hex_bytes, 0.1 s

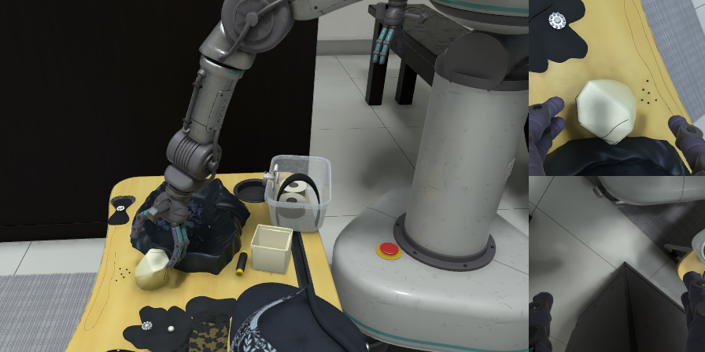R 270 296 1002, 0 100 0, -65 0 -76, 83, tips 0 -50 96, 8 49 97, -8 49 97. L -170 492 594, -40 90 -18, -84 -28 47, 70, tips 0 41 96, 8 -40 97, -8 -40 97. Camera 838, 1 52 86, 100 -1 0

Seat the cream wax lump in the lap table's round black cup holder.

800800800800800800000800800800800800800800800800800800800800800800294800800800800800800800800800
